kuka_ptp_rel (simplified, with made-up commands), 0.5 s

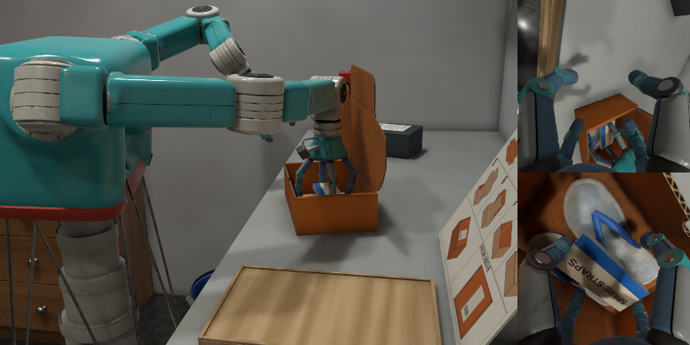R joints 91 12 -76 57 86 -85 -29, 522 24 47, 0 -1 -100, -4 100 -1, 104, tips 0 -54 125, 61 0 123, 0 63 125, -43 0 123. L joints 91 78 -84 141 59 -74 -42, 434 250 144, 55 1 -84, 57 73 38, 79, tips 0 46 123, 47 0 123, 0 -47 123, -46 0 123. Torso joints 310. Base. Camera 354 -1105 447, 2 96 -30, 100 -3 -4

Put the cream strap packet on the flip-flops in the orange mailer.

R: PTP_REL {A1 -0.45, A2 -0.32, A3 -0.24, A4 -0.53, A5 -0.29, A6 0.46, A7 -0.30}
R: GRIP(89.5)
L: GRIP(79.5)
